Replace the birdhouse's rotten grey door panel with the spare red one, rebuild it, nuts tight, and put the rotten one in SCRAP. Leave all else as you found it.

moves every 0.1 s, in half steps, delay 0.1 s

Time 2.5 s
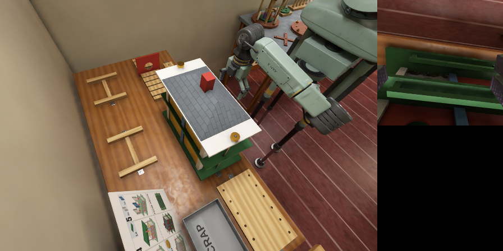C557 R559644390500600500560500420120e621609329

hold
R500496500
R500482500e500482500
R500466500e500464500
R500454500e500454500
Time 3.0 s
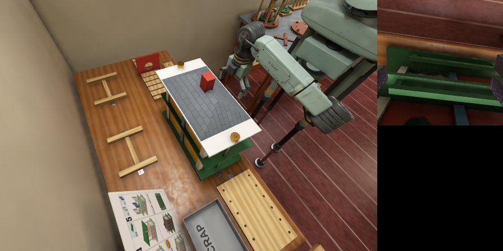C557 R559640390500600500560500420120e621605330

R500448500e501454502
R500454500e501458502
R500460500e500462500
R500462500e500462500
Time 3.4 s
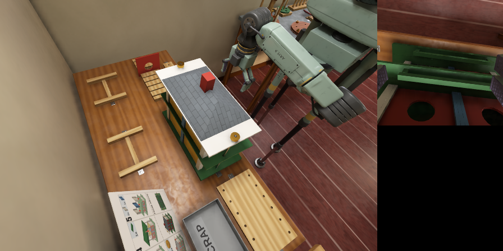C557 R559631390500600500560500420120e621598330

R500464500e500462500
R500470500e501466497
R500484500e500476496
hold
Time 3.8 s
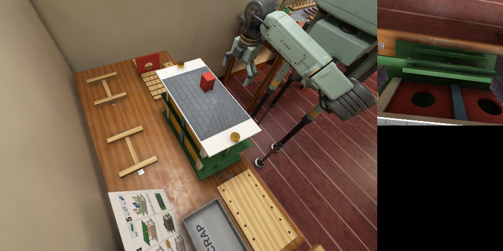C557 R559623390500600500560500420120e621588329

hold
hold
hold
R498496505500504500460
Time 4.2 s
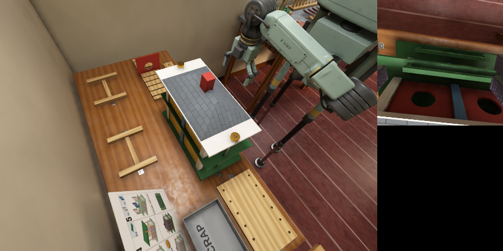C557 R559624390500600500560500420120e621588329

R496492511500508500460
R491484519500514500460
R486476528500520500460
R482470537500526500460
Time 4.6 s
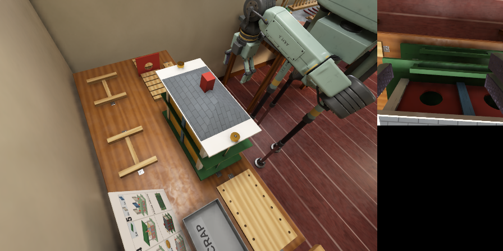C557 R557620394500600500551500414102e616587332

R480466542500532500460
R477464546500534500460
R477464546500534500460
R478464547500534500500
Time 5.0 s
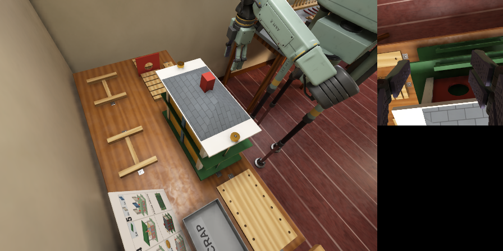C557 R552612403500600500528500404066e605584339

R478464547500534500500
R477464546500534500500
R477464546501534502500
R479464545501534502500
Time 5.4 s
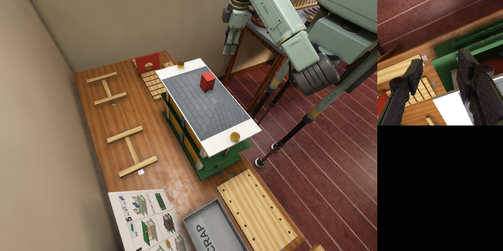C557 R547604414500600500502500400044e595582348

R480466544500532500500
R481470540500530500500
R484476532500524500500e483484534
R490482522500516500500e494482525
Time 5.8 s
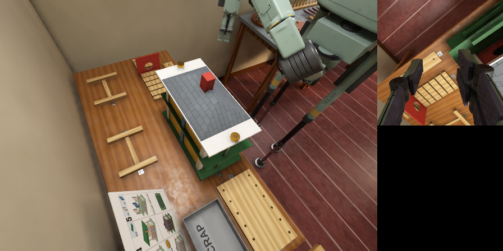C557 R544598422501600500482500402044e589580355

R493490514501510502500e498488514
R496496506
hold
hold
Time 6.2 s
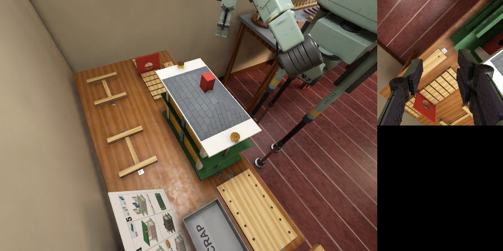C557 R542596424500600500476500403044e588578359

hold
B501498502
B503494507
B506488513
B510481520
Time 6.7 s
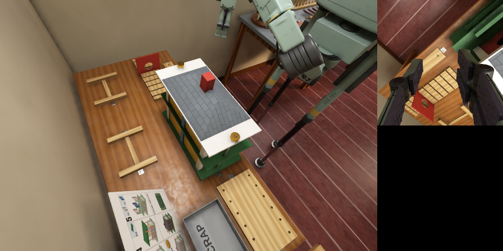C557 R541596423500600500478500403044e588578358

B514475527
B517470533
B519466538
B520463540
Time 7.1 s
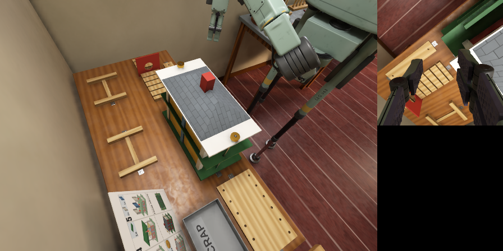C557 R531596415500600500486500401044e584578355

B521461542
B521461544
B521461544
B521462542
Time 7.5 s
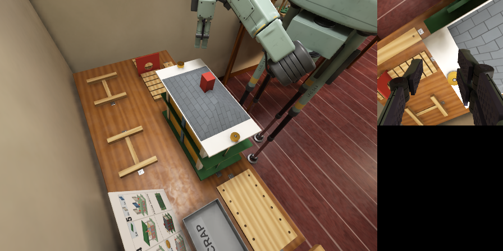C557 R516596400500600500501500400044e577578348

B520465539
B518469535
B515473530
B511478524
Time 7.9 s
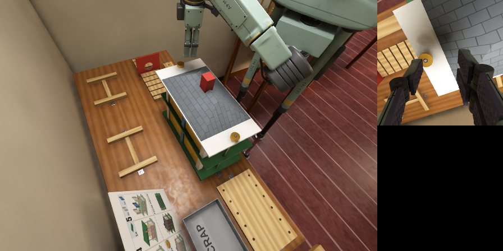C557 R507596387500600501512501401044e573578342

B508484518
B505490511
B502496505
B497496504
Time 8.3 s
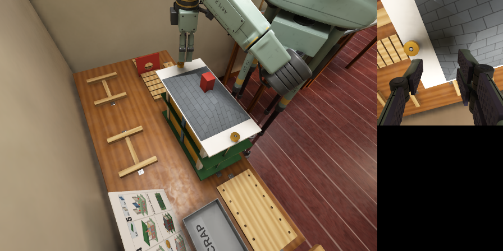C557 R504597382500600500516500401044e572578340

B492490509
B487482515
B482475521
B478470526
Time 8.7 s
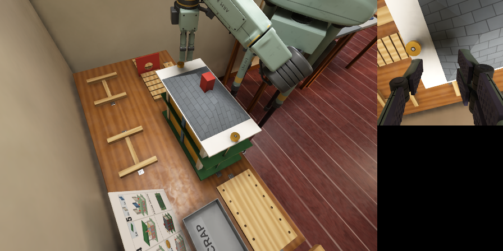C557 R504596384500600500519501402044e573578343

B475466530
B473462533
B472460535
B471459535
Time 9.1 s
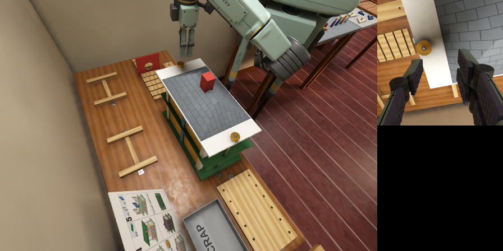C557 R504596390500600500528500404044e576578354

B472460535
B473462534
B475465531
B478469527
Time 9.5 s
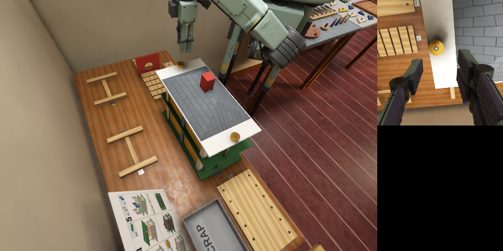C557 R502596396500600500539500408044e578578371

B481474523
B486482516
B491488511
B496494505
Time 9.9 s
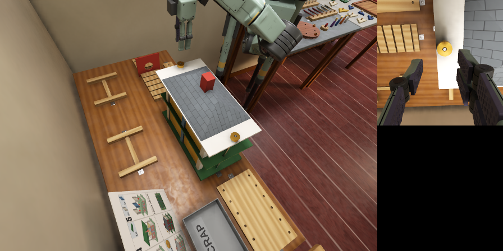C557 R501596399500600500544500410044e578578378

hold
hold
hold
hold
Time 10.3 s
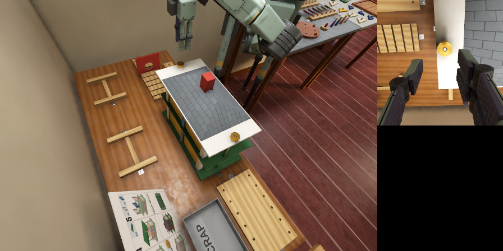C557 R501596398500600500544500410044e578578378

R500502500500502500500
R500506500500506500500
R500512500500514500500
R498518501500520500500
R497524499500526500500
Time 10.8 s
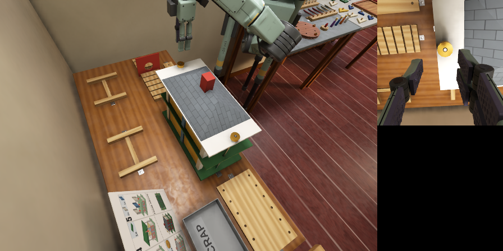C557 R501598399500600500537500407044e578580377

R497528499500530500500
R497528499500530500500
R497528499500528500500
R498528501500522500500
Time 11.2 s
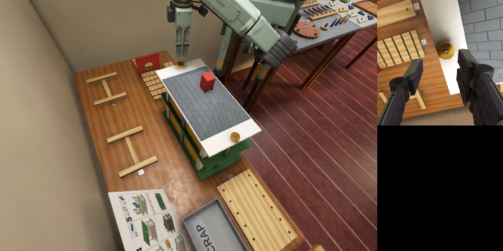C557 R500604398500600500516500401044e577586374

R500526500500516500500
R500522500500510500500
R500518500
R500512500
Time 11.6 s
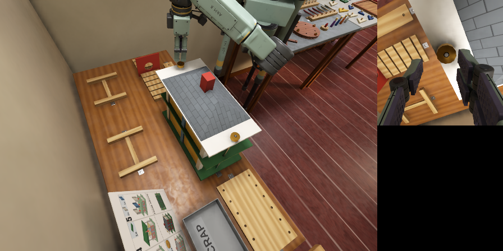C557 R500609399500600500506500400044e577589372

hold
hold
hold
R502504495500502500500
R504512489
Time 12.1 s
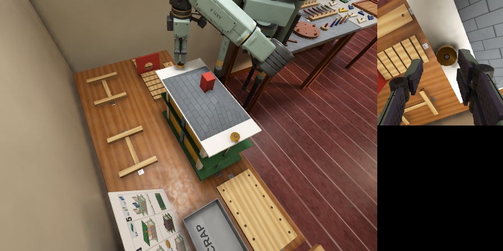C557 R500611398500600500506500400044e577590372

R506526489500506500500
R504534489500508500500
R503532492500506500500
R501522497500504500500
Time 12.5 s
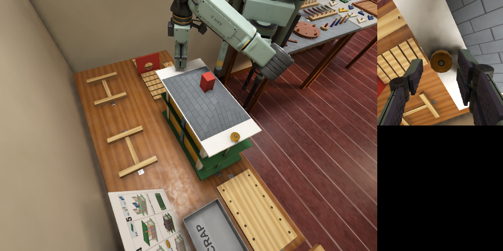C557 R501616396500600500501500400044e579594369

R500510500
hold
hold
R501500502500500500474
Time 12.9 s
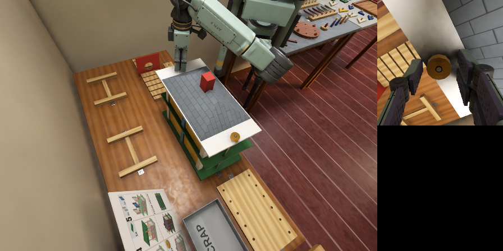C557 R501619396500600500500500400044e579595369

hold
R500500500
hold
hold
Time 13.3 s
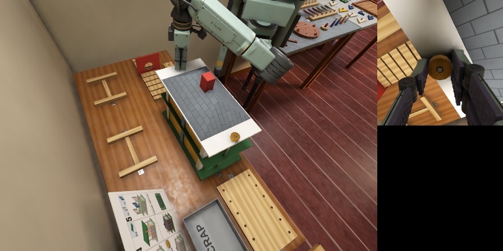C557 R501619396500600500500500400028e579595369

hold
hold
hold
R501500497497474499500
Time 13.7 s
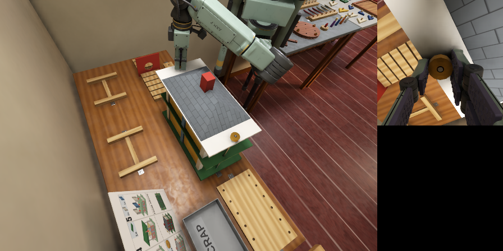C557 R501619396500600501500501400027e579595369

R501500497497430499500
R501500497500400500500e524456515
R501500497500390500500
R501500497500388500500
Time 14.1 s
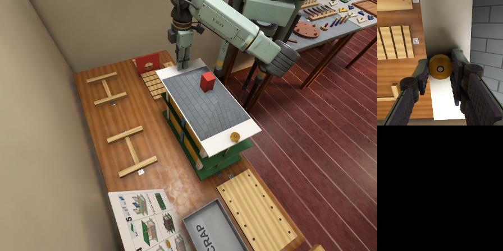C557 R501619396500600500551500414027e582590371

R502500499500388500500e516464517
R502500499500390500500e509480509
R500500500500388500500e501496502
R500500500500390500500e502494504
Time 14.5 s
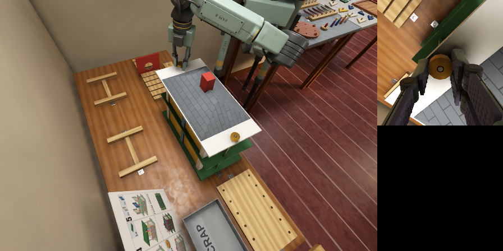C557 R501619396500600500600500491027e585582374

R500500500500388500500e501496502
R500500500500390500500e497506497
R500500500500390500500e500500500
R498498501500388500500e498498501
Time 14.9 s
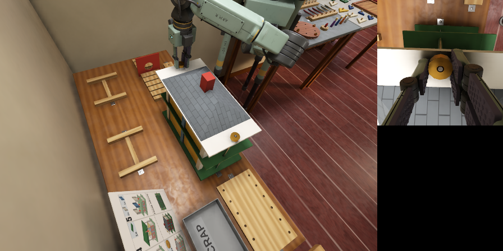C557 R502618396500600500580500560027e586582374

R498498501500388500500e500498500
R497498499500390500500e500500500
R497498499500388500500e497504499
R497498499500390500500e498500501
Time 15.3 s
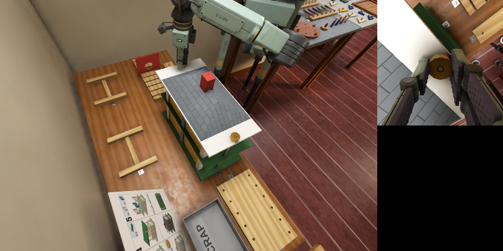C557 R502618396500600500499500600027e586582374

R497498499498390501500e501496502
R497498497498390501500e500498500
R497498497498388501500e497502499
R497498497498388501500e501498502
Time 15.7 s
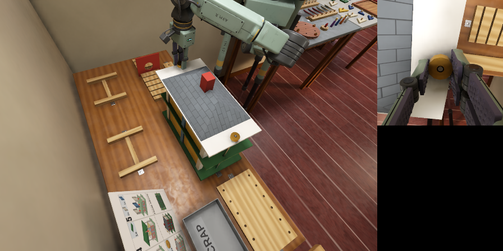C557 R502618396500600500432500574027e586582374

R497498497498390501500e498500501
R497498497498390501500e502492504
R498498495498390501500e501494502
R498498495498390501500e497504497
